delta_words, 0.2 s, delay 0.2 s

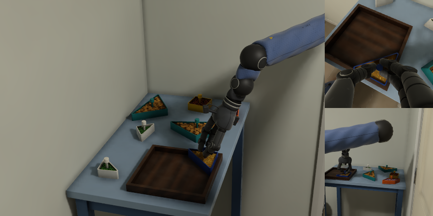R 114 862 1422, -45 89 -4, -9 -1 100, 6, tips 0 -17 176, 15 11 178, -15 12 178. Base. Camera 931, -2 44 90, 100 4 0

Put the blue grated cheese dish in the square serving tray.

R down 1 open 8t500495500i500505500m500504500 B500500500
